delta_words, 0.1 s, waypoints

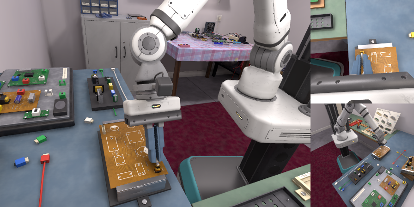R 28 293 282, 15 89 -43, -93 -1 -35, 5. Camera 358, 5 51 86, 100 -9 0

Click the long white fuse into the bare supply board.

R down 13 cw 1 close 5
